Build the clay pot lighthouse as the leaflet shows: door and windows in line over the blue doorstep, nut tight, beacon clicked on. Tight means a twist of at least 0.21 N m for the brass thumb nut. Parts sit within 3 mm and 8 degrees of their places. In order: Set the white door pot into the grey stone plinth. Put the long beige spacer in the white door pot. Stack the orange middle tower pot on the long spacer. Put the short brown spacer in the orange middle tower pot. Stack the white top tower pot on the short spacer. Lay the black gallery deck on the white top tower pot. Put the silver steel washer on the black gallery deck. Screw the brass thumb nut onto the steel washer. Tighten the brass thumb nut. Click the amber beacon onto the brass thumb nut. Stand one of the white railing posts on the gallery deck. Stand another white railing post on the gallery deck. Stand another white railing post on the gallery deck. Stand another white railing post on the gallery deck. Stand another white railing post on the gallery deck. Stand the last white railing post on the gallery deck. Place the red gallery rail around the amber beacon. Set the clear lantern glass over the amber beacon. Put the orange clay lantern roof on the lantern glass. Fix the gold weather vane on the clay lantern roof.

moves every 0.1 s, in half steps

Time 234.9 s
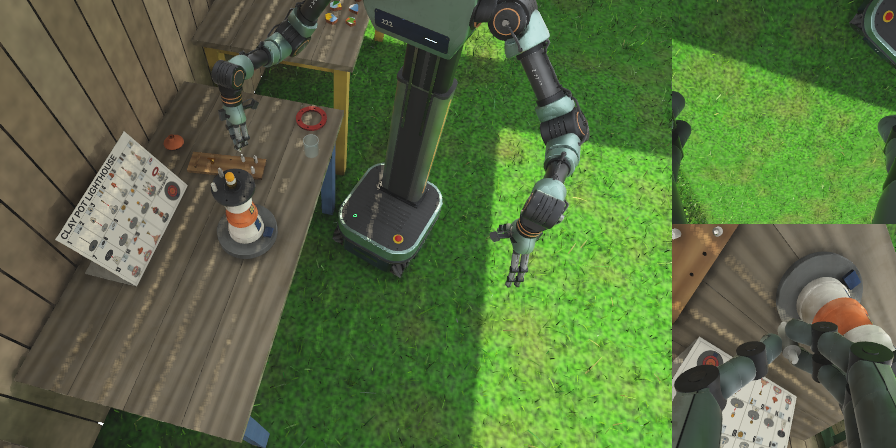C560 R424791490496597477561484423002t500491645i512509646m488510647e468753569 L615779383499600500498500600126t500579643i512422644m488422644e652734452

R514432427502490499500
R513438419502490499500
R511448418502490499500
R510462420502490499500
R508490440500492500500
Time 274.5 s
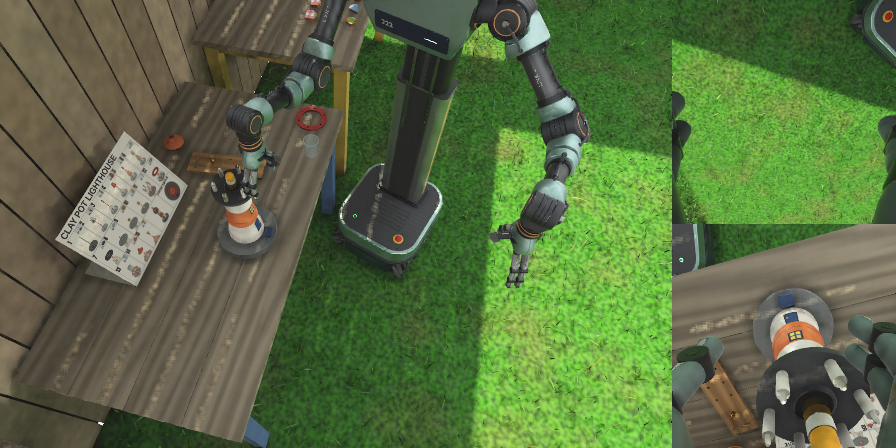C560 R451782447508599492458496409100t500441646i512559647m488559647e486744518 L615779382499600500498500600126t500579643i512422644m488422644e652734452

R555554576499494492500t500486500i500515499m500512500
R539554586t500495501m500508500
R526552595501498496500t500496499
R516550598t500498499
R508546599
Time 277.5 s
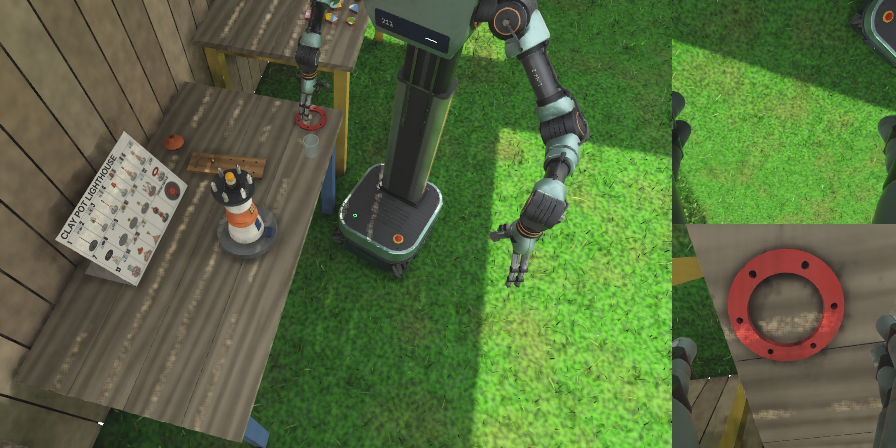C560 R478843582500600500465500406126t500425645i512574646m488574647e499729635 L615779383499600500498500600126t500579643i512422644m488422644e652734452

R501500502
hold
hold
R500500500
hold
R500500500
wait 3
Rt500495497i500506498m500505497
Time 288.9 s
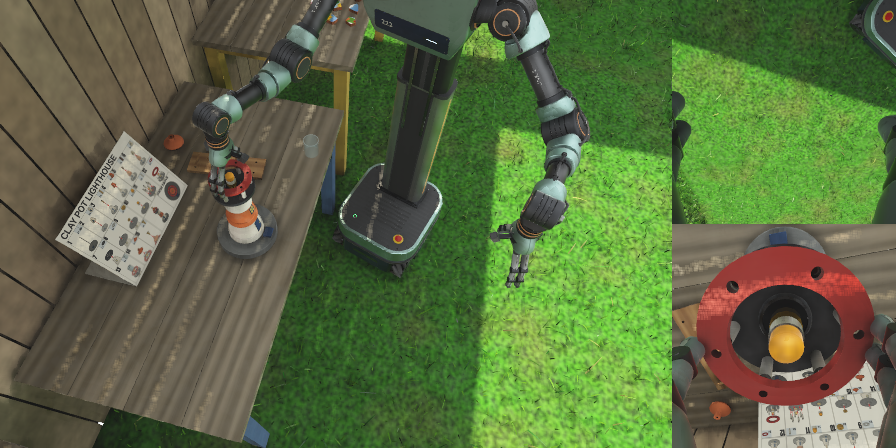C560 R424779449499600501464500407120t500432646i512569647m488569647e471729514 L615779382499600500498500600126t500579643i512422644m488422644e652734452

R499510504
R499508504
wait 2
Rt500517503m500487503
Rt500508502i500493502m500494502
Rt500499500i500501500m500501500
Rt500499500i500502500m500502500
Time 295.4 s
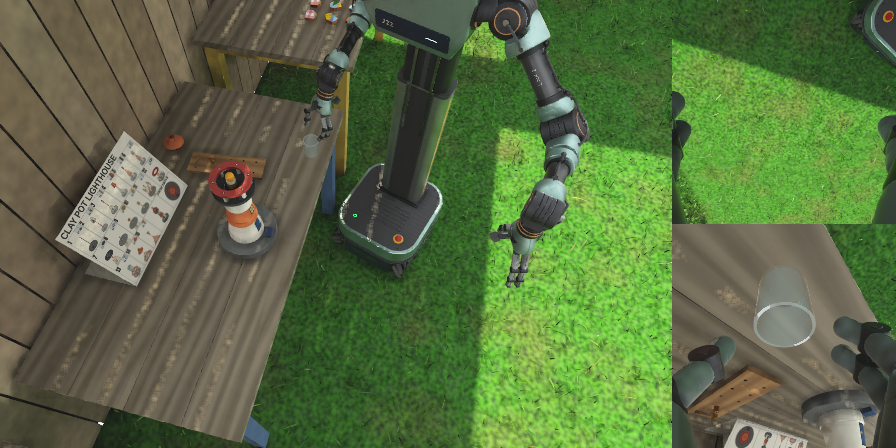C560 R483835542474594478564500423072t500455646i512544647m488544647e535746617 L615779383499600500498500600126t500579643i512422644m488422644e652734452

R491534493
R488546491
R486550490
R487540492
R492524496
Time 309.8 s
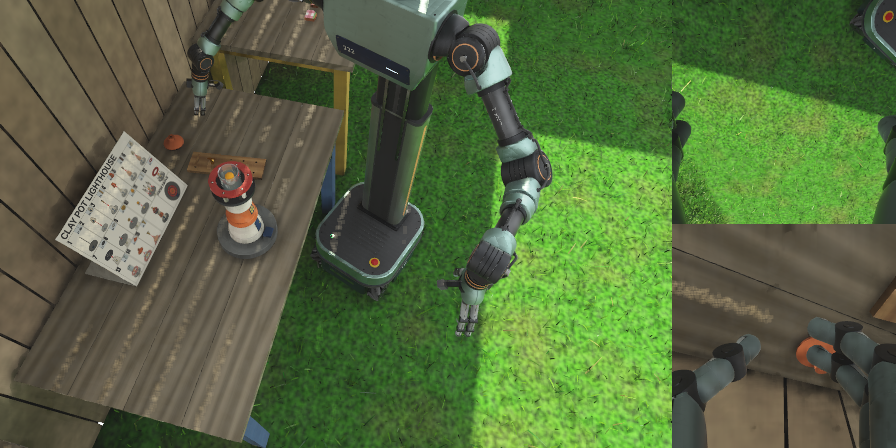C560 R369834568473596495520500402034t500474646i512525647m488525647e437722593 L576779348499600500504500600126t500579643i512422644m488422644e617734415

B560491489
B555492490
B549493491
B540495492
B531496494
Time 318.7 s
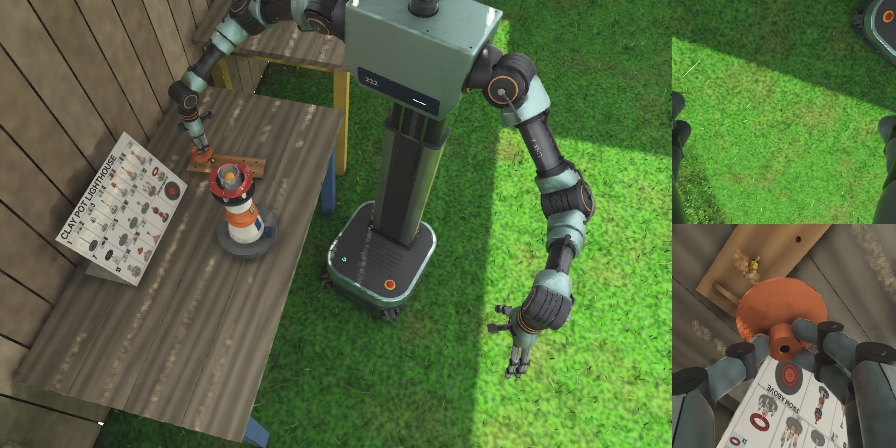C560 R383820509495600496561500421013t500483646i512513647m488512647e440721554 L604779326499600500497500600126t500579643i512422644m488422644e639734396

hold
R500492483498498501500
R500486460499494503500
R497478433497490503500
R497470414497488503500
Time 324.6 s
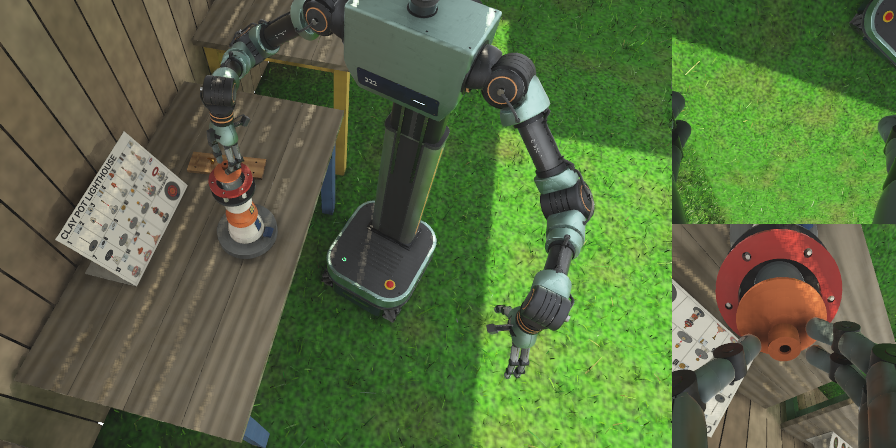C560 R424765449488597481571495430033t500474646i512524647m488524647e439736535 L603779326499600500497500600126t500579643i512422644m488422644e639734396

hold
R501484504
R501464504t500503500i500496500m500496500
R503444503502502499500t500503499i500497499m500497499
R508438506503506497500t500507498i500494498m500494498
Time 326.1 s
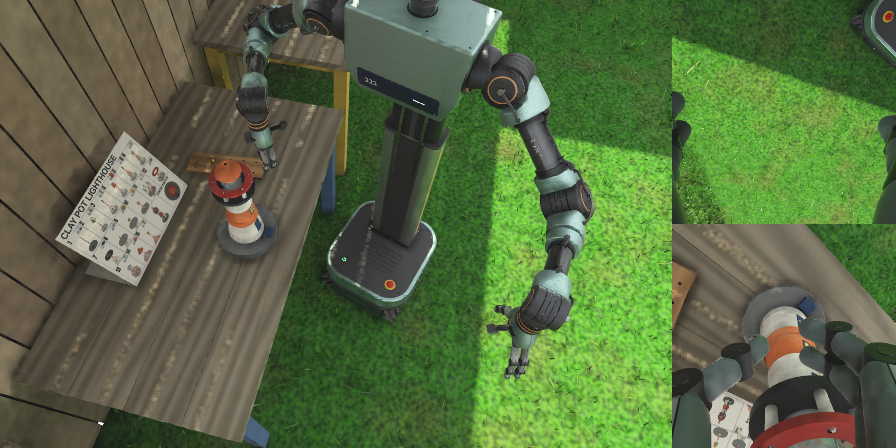C560 R448787468501599490549491413022t500480645i512519647m488519647e449731555 L603779326499600500497500600126t500579643i512422644m488422644e639734396

R473592548496520501500i500500499
R460586548495520504500
R446580551493520505500m500500499
R438572552494518506500
R433564556496518506500
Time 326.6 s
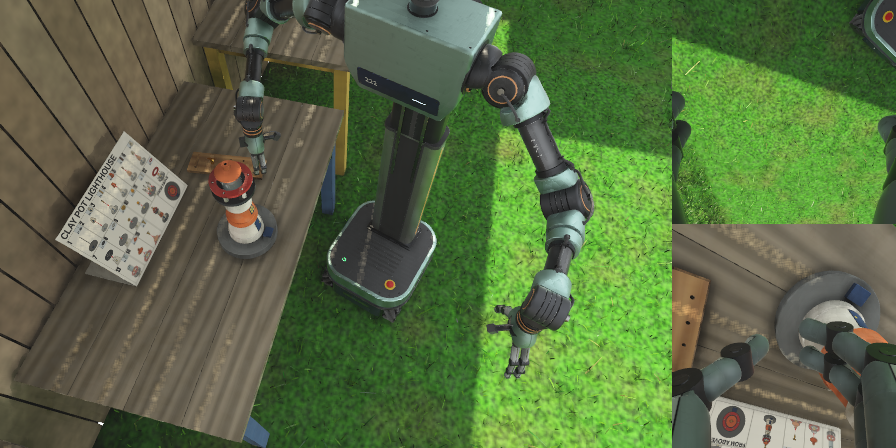C560 R438811481497599486532488406022t500480645i512519646m488519647e450723563 L603779326499600500497500600126t500579643i512422644m488422644e639734396

R428560560496516506500
R425554563496514506500
R426548565496514506500
R424544568496514506500
R425540569498512505500
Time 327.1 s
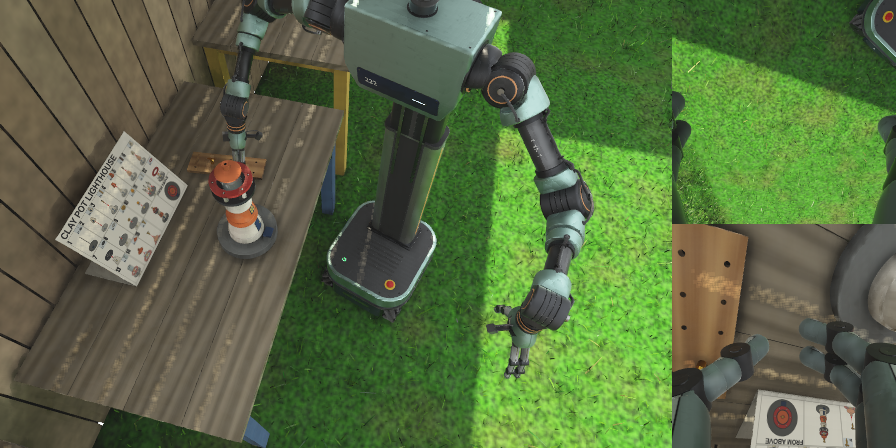C560 R416828500489598483518485403022t500480645i512519646m488519646e448719564 L603779326499600500497500600126t500579643i512422644m488422644e639734396

R425536569498510505500
R427534569498510505500
R428536571498512505500
R429534568498512505500
R439530556498510505500
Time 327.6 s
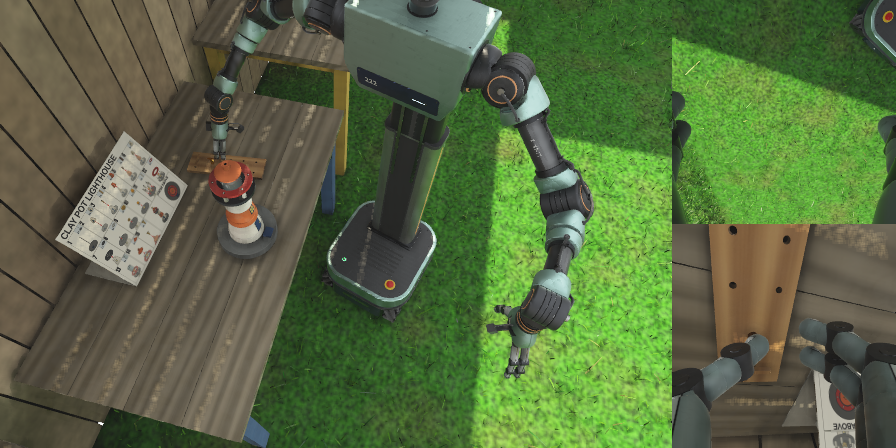C560 R398837517484597482509484402022t500480645i512519646m488519646e451725562 L603779326499600500497500600126t500579643i512422644m488422644e639734396

R450526545500508506500
R467522531499508504500
R481516518499508504500
R492508507
hold
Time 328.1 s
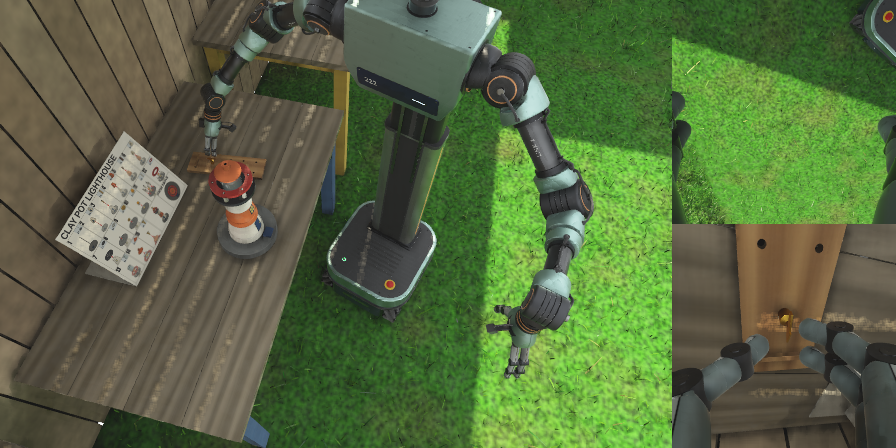C560 R387843526479596483502483401022t500480645i512519646m488519646e452732558 L603779326499600500497500600126t500579643i512422644m488422644e639734396

R501498502
R501498502
hold
R497512499500498500500
R492528496500496500500
R491540493
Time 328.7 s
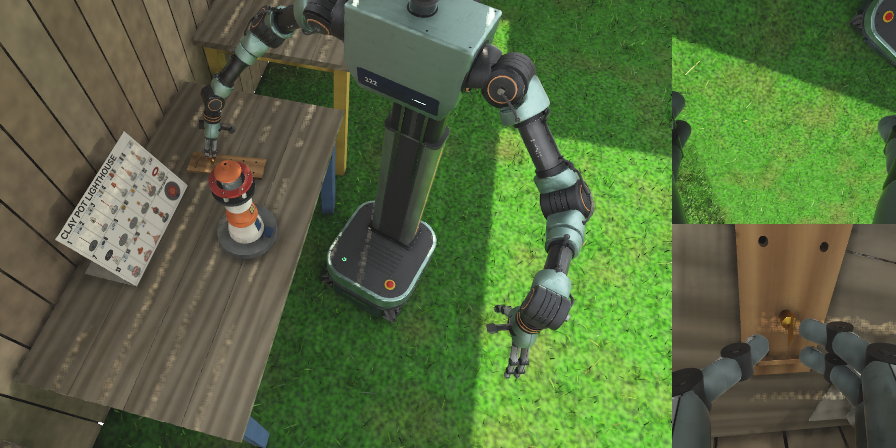C560 R386847526480596483503483402022t500480645i512519646m488519646e453736555 L603779326499600500497500600126t500579643i512422644m488422644e639734396

R490546491500498500500
R494540494
R496526495
R499512498
hold
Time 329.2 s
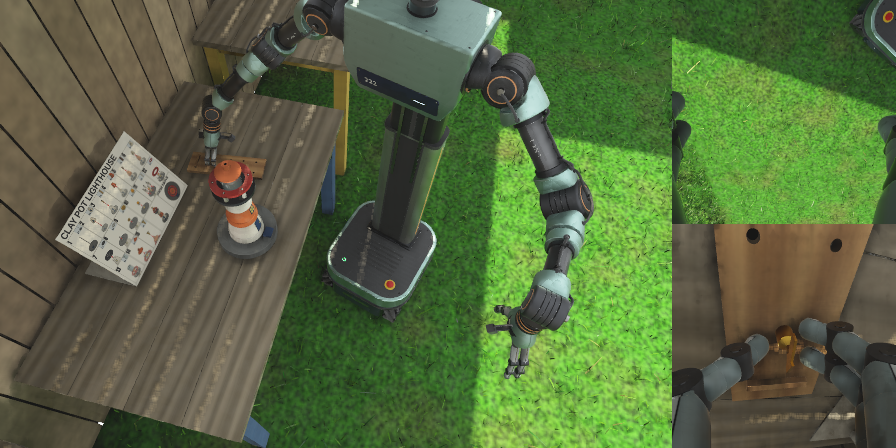C560 R385855524480596482504483402022t500480645i512519646m488519646e453744544 L603779326499600500497500600126t500579643i512422644m488422644e639734396

hold
Rt500501500i500498500m500498500
R501500502t500504500i500496500m500496500
Ri500496500
Ri500496500m500496500
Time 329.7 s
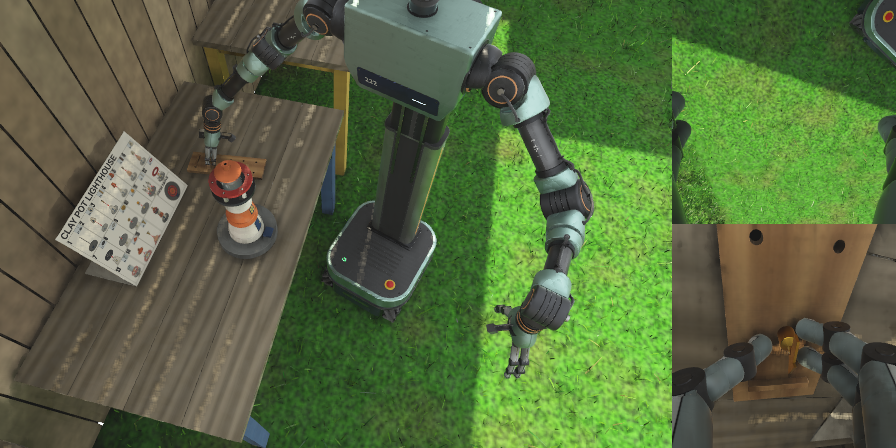C560 R385855524480596483504483402016t500483645i512516646m488516646e453744544 L603779326499600500497500600126t500579643i512422644m488422644e639734396

Rt500503500i500496500m500496500
Rt500503500i500496500m500496500
Rt500503500i500496500m500496500
Rt500503500i500496500m500496500
Rt500503500i500495500m500496500
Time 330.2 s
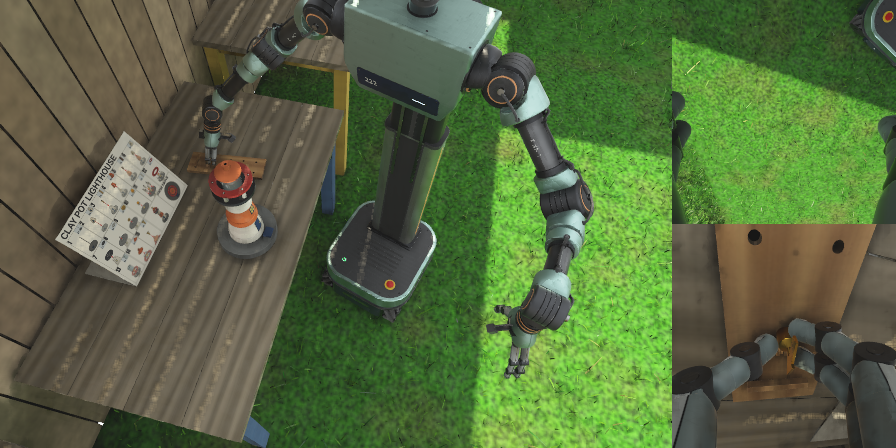C560 R385856524480596483504483402006t500487645i512511647m488511646e453744543 L603779326499600500497500600126t500579643i512422644m488422644e639734396

Rt500503501i500495500m500496500
Rt500500501i500499500m500499500
Rt500503498i500498498m500498498
R501498502t500504497i500497498m500497498
R501486502t500506497i500495498m500495498
R501472502m500496499
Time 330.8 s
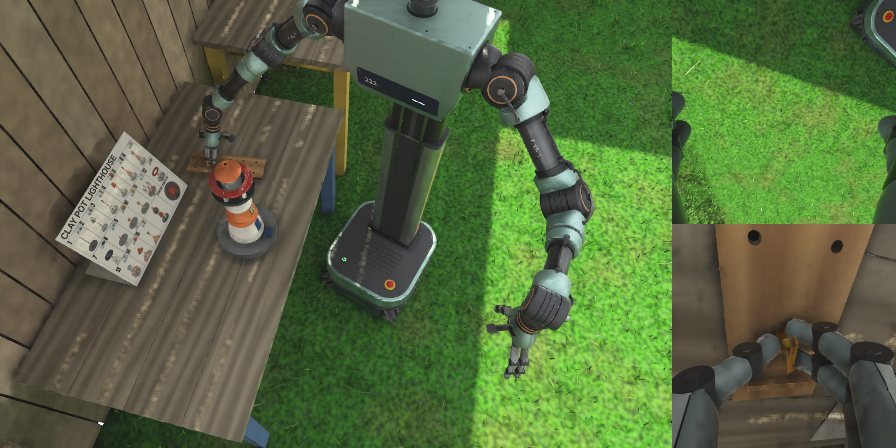C560 R385854524480596483504483402004t500489645i512509646m488509646e454743545 L603779326499600500497500600126t500579643i512422644m488422644e639734396

R501468502
R503474501
R503484501i500495498
hold
hold
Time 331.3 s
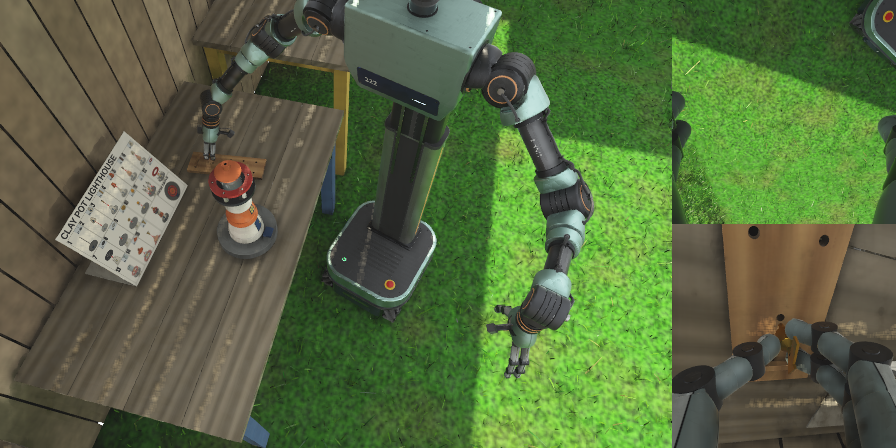C560 R385849524480596483504483402003t500489645i512509646m488509646e453739551 L603779326499600500497500600126t500579643i512422644m488422644e639734396

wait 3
R502498499
hold
hold
R498484488498506501500
R492466473498512501500
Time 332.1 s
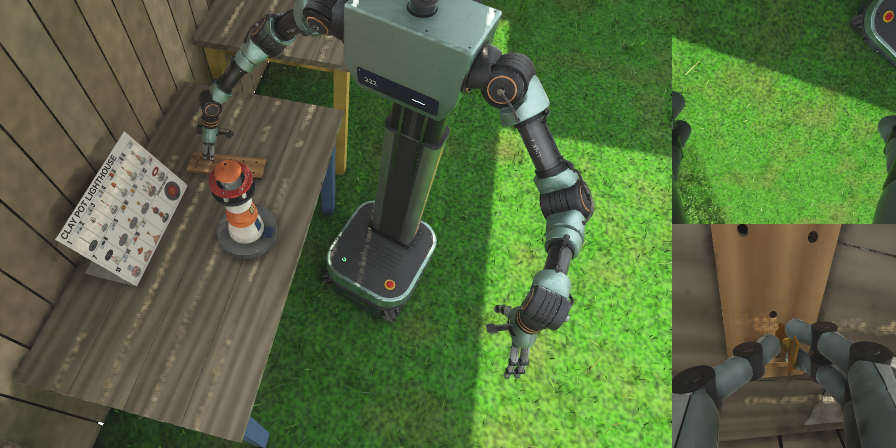C560 R384847522479596483501482402003t500489645i512509646m488509646e453739551 L603779326499600500497500600126t500579643i512422644m488422644e639734396

R487448458500520500500
R484432442500528500500
R481424435498534501500
R479418431498538501500
R481418428498538501500
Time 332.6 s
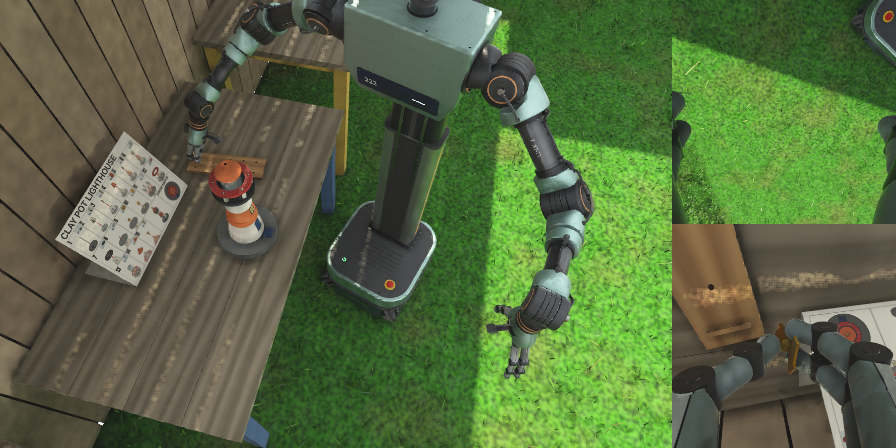C560 R379828506474596489473482405003t500489645i512509646m488508646e447730554 L603779326499600500497500600126t500579643i512422644m488422644e639734396

R481416428498538501500
R479418431499538503500
R477416430499538503500
R479418429498538501500
R479418431498536501500
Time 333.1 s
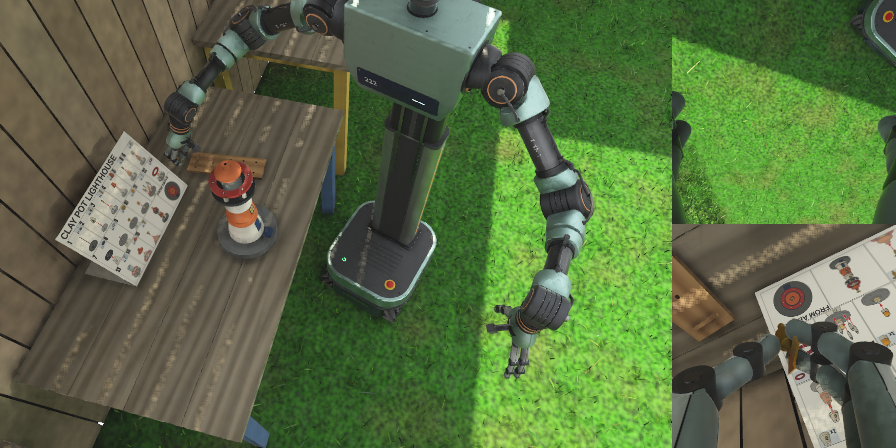C560 R373808488471596497445481418003t500489645i512509646m488509646e440728547 L603779326499600500497500600126t500579643i512422644m488422644e639734396

R481418430499534503500
R479418429501534502500
R479418429501534502500
R479418429501534502500
R479416429499536503500
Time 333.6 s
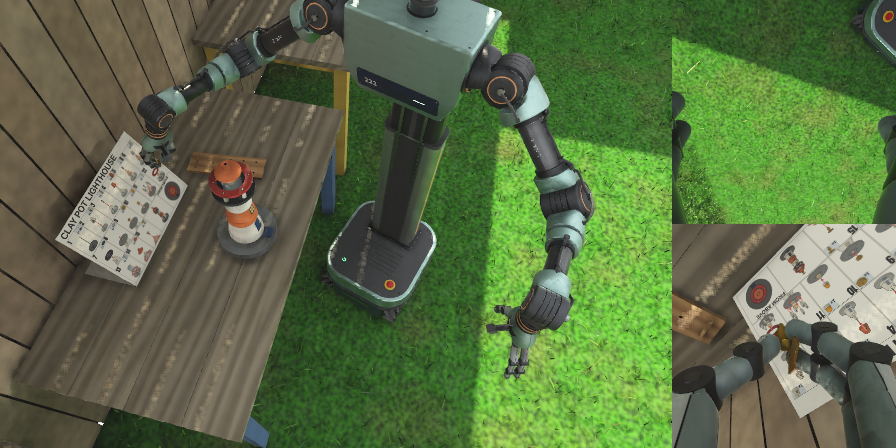C560 R365784467470595507421480443003t500489645i512509646m488509646e437736525 L603779326499600500497500600126t500579643i512422644m488422644e639734396

R479416429499538503500
R478416432501538502500
R479418431501536502500
R479418431501536504500
R481422435501534504500
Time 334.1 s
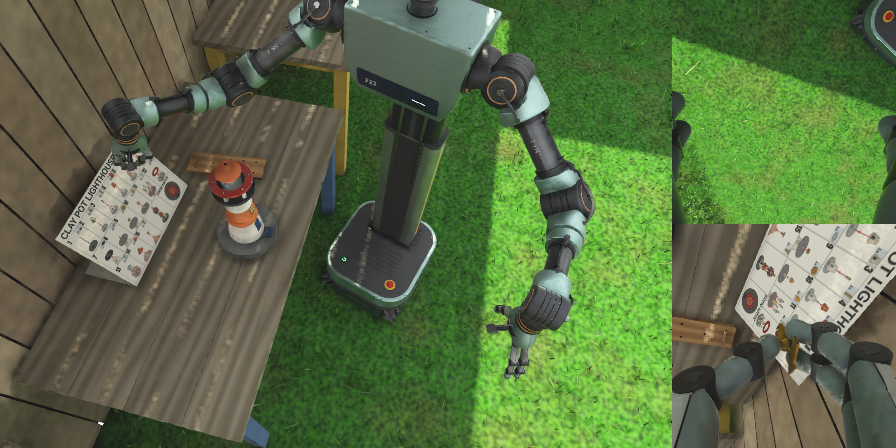C560 R360765450473595517407479470003t500489645i512509646m488509646e433731492 L603779326499600500497500600126t500579643i512422644m488422644e639734396

R484432444501528502500
R486444456501520502500
R491464474501512502500
R495476485501508502500
R498488494
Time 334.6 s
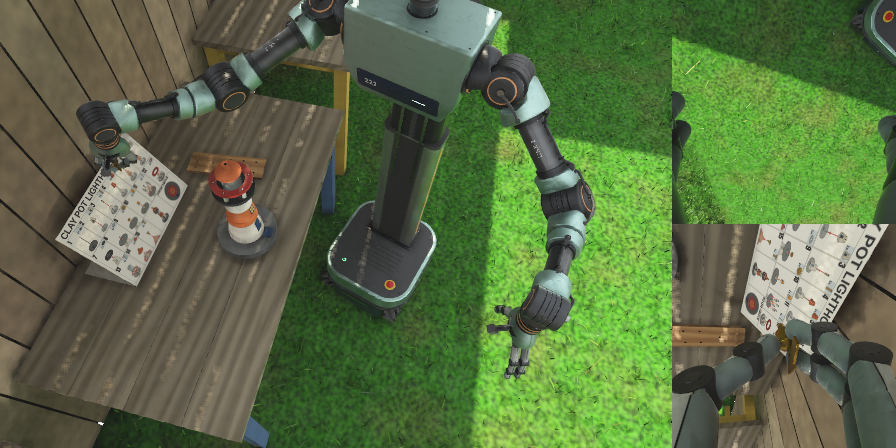C560 R356752439476594522403478487003t500489645i512509646m488509646e432716474 L603779326499600500497500600126t500579643i512422644m488422644e639734396

hold
hold
hold
B499503499
B497510496
B495521492
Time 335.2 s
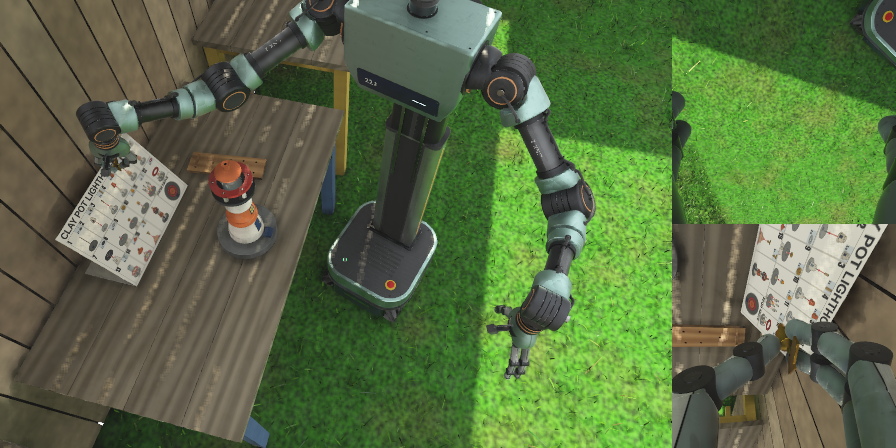C560 R356752439475594522403478488003t500489645i512509646m488509646e433716473 L603779326499600500497500600126t500579643i512422644m488422644e641734395

B493531489
B490542485
B488550482
B487557479
B486562477
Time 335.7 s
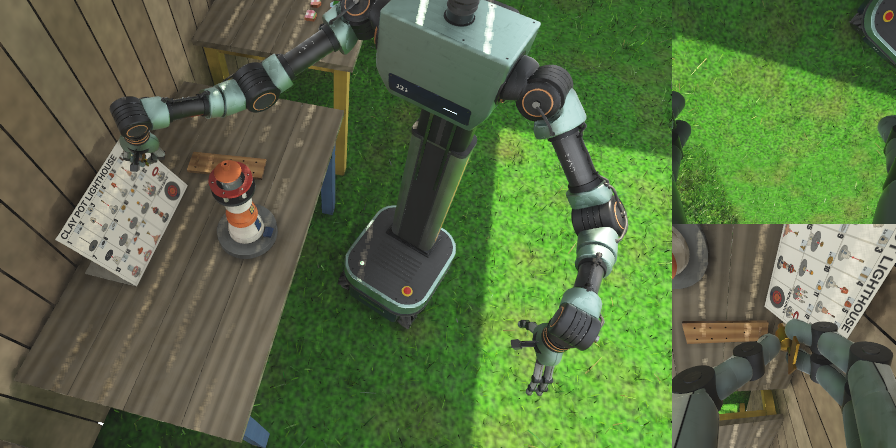C560 R377752444477594524403478494003t500489645i512509646m488509646e455716473 L617779315499600500503500600126t500579643i512422644m488422644e658734382

Ri500494498m500498500 B486563476
B486563476
B485563477
B486560478
Rt500504499i500496498m500499499 B487555480
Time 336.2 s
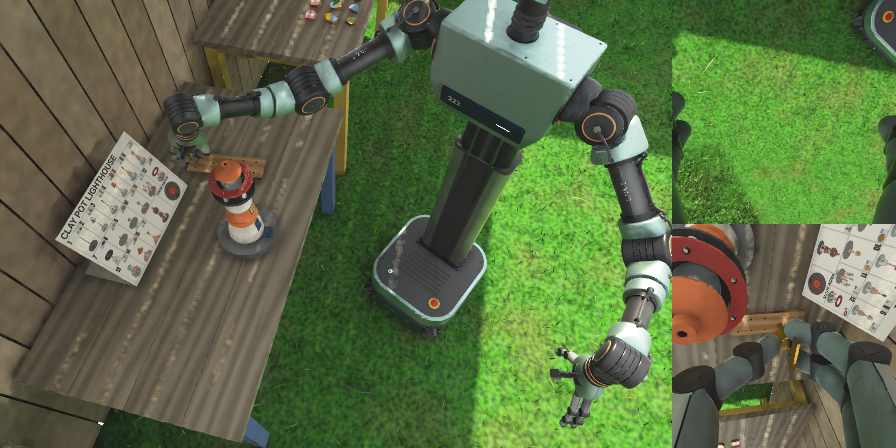C560 R406752447479594526403478502003t500489645i512509647m488509647e486716470 L634779298499600500512500599126t500579643i512422644m488422644e680734362

B489549482
B491539485
Ri500496499 B493531488
B495520492
B497510496
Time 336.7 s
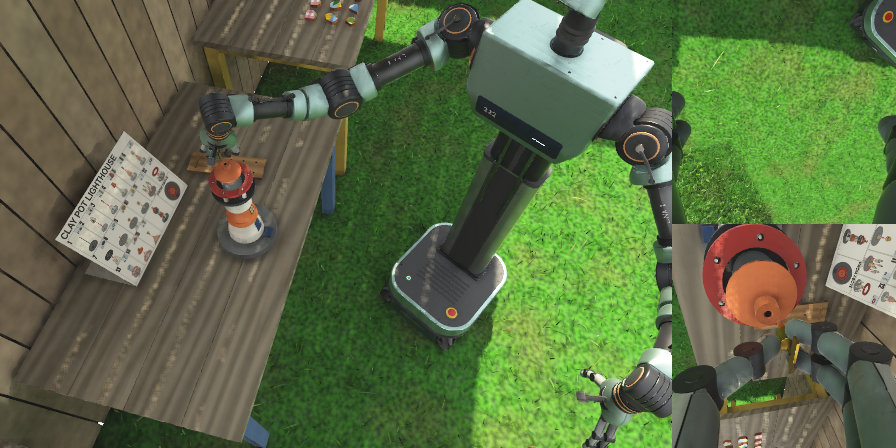C560 R424752448480594527403477507003t500489645i512509647m488509646e505715466 L643780287498600501517500599126t500579643i512422644m488422644e692734349

hold
hold
hold
hold
hold
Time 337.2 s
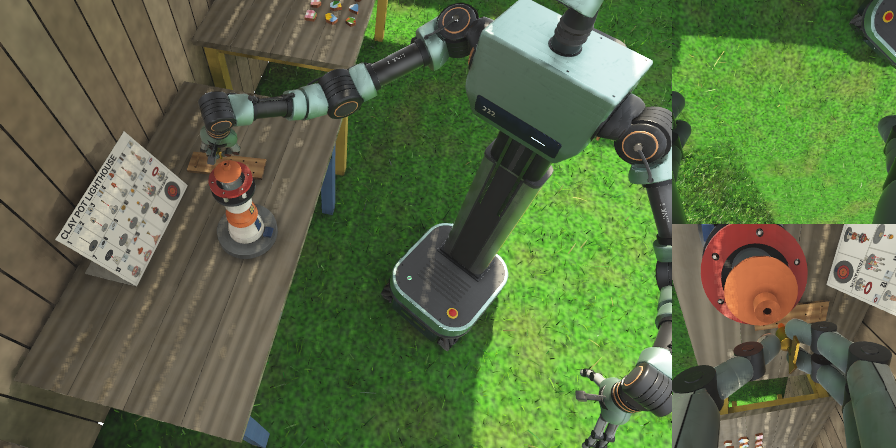C560 R423752449480594527403478507003t500489645i512509647m488509646e505716467 L642779287499600500517500599126t500579643i512422644m488422644e693734348

R512500498
R515506499
R509512501
R503512503498502501500
R501508504
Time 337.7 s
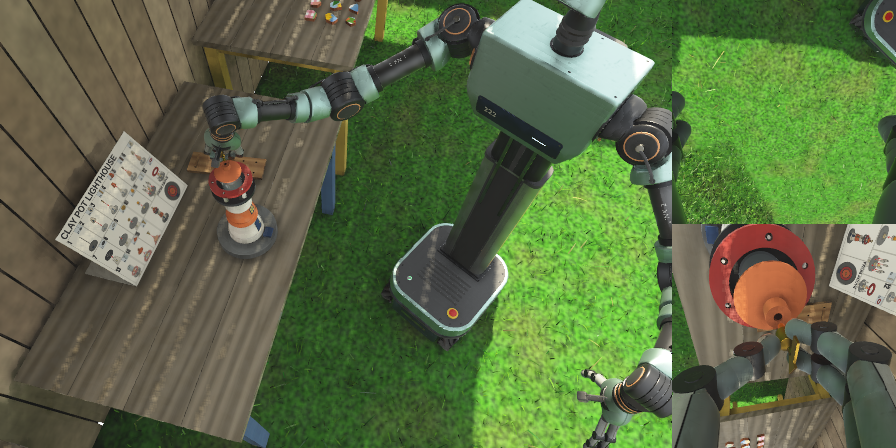C560 R425754448480594527403477508003t500489645i512509647m488509646e506718467 L643779287499600500517500599126t500579643i512422644m488422644e693734348

R501500504500500500500
hold
hold
hold
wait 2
R501498504
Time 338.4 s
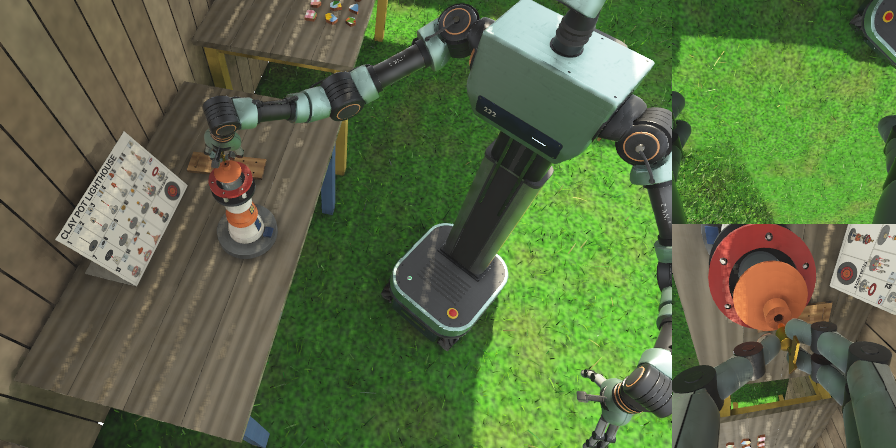C560 R425754448480594527403478508003t500489645i512509647m488509646e506718467 L643779287499600500517500599126t500579643i512422644m488422644e693734348

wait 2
R501500504
R501506504498502501500
R501510504496502501500
R501510504
R501508504
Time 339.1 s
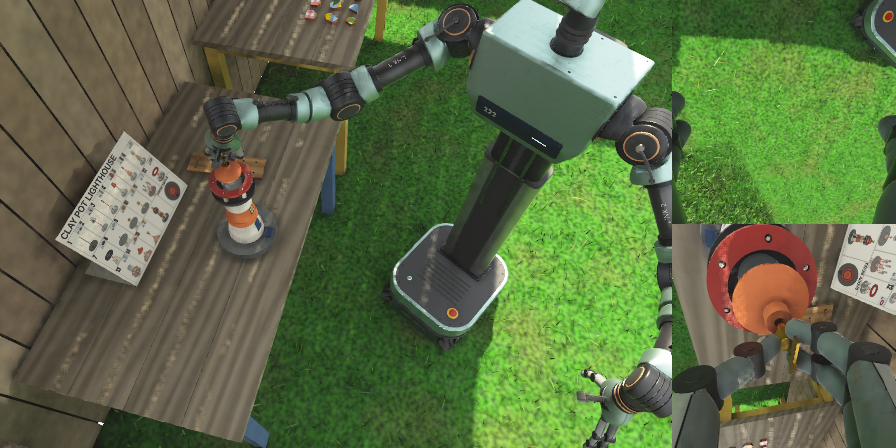C560 R425757448480595526403477509003t500489645i512509647m488509646e507719468 L643779287499600500517500599126t500579643i512422644m488422644e693734348

R503508501
R503510501
R503510501
R503510503
hold
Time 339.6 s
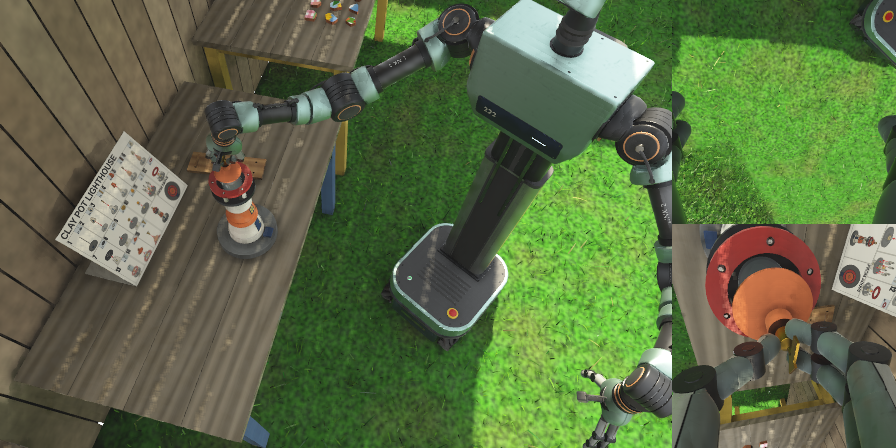C560 R425760448480595526403477509003t500489645i512509647m488509646e507720468 L643779287499600500517500599126t500579643i512422644m488422644e693734348

hold
hold
Rt500502499i500497499m500499500
Rt500501500i500499500m500499500
Rt500498500i500502500m500502500
Rt500497500i500503500m500503500
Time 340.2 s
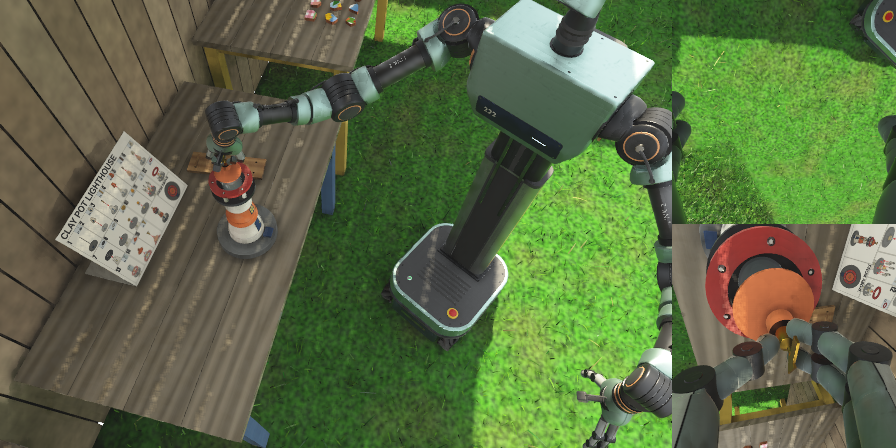C560 R425760448480595526403477509005t500488645i512510647m488510646e507721468 L643779287499600500517500599126t500579643i512422644m488422644e693734348

Rt500496500i500504500m500505500
Rt500493500i500510500m500508500
Ri500508499m500507500
hold
Rt500498500i500502500
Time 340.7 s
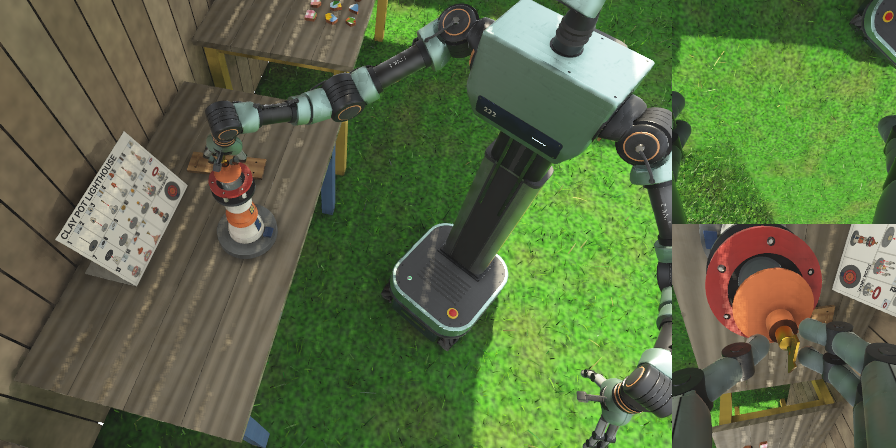C560 R425760448480595526403477509021t500480645i512519646m488518646e507721468 L643779287499600500517500599126t500579643i512422644m488422644e693734348

hold
R501492502
R501476502
R503458503
R503442503
R498428505497500499500
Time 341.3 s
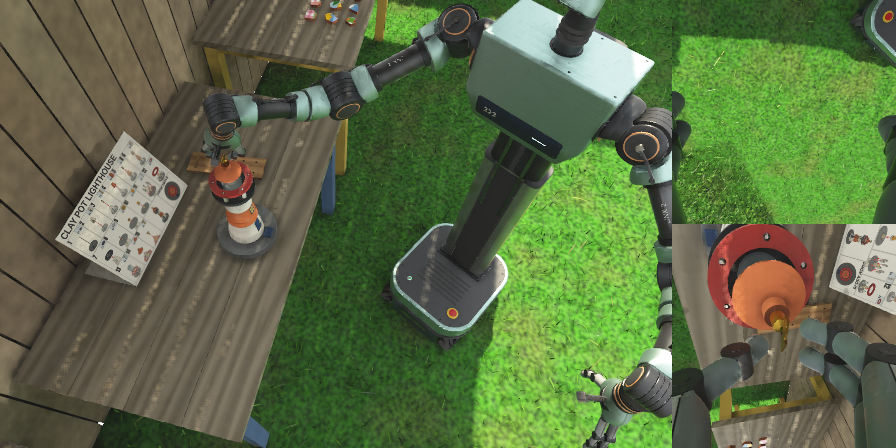C560 R425752448480595525403477509022t500480645i512520647m488519646e506718468 L643779287499600500517500599126t500579643i512422644m488422644e693734348

R490418512490496497500
R483420517486494497500
R481422518486496497500
R481430518486496497500
R485444512489496498500
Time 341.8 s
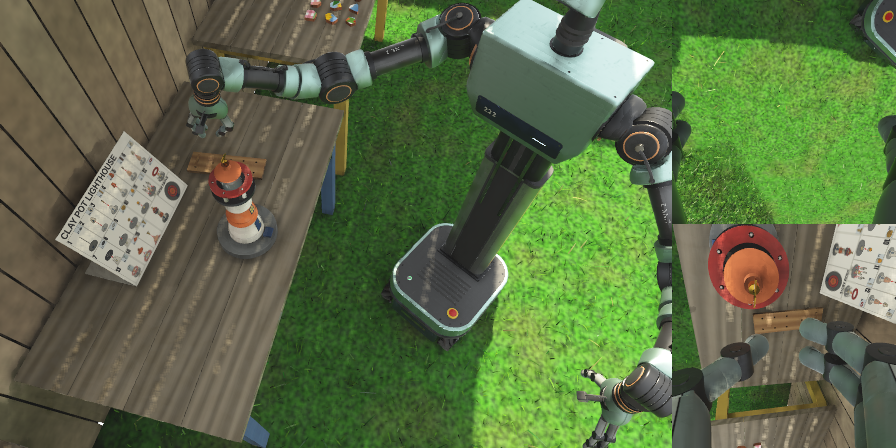C560 R421733451482597515402480508022t500480645i512520647m488519646e501704469 L643779287499600500517500599126t500579643i512422644m488422644e693734348

R491456510491498499500
R496472506496498499500
R498484505
hold
hold
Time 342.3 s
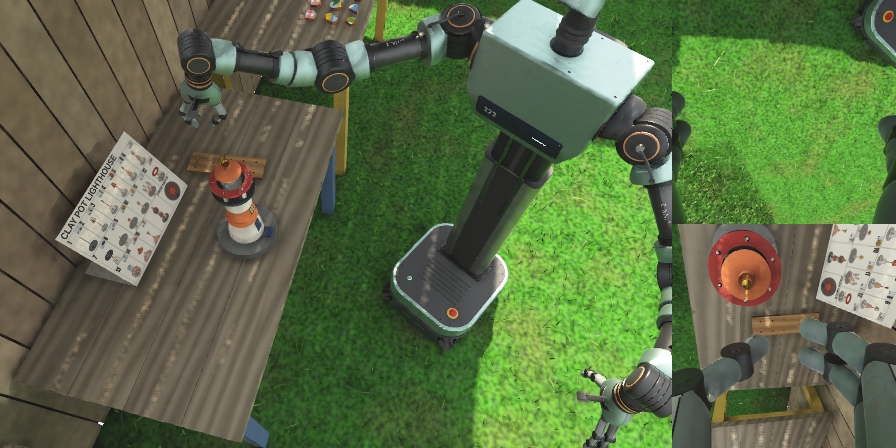C560 R419725453482598510402482507022t500480645i512520647m488519646e499697470 L643779287499600500517500599126t500579643i512422644m488422644e693734348

hold
hold
hold
hold
hold
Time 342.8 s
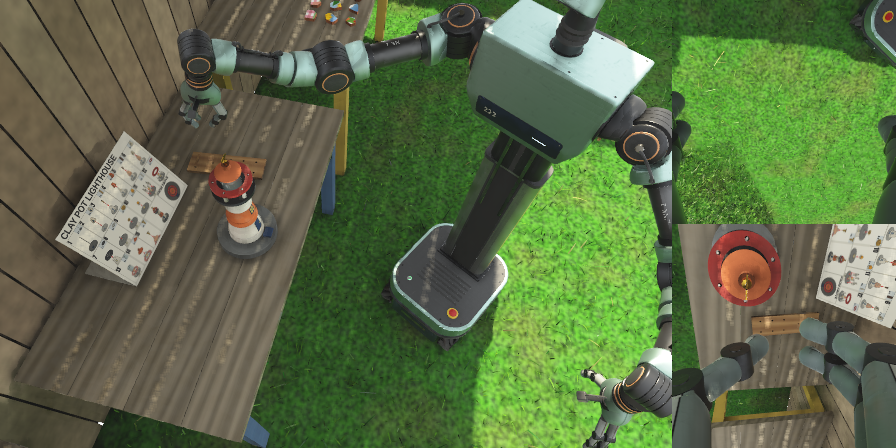C560 R419725453482598510402482507022t500480645i512520647m488519646e499697470 L643779287499600500517500599126t500579643i512422644m488422644e693734348

hold
hold
hold
hold
hold
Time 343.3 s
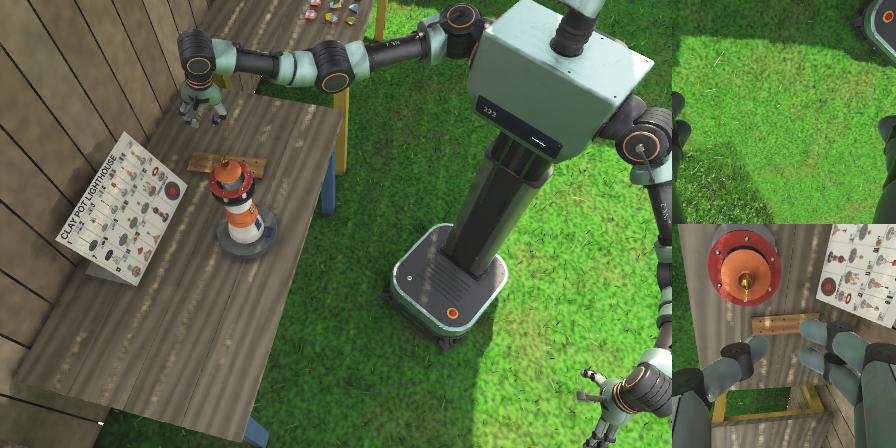C560 R419725452482598510402482507022t500480645i512520647m488519646e499697470 L643779287499600500517500599126t500579643i512422644m488422644e693734348

done
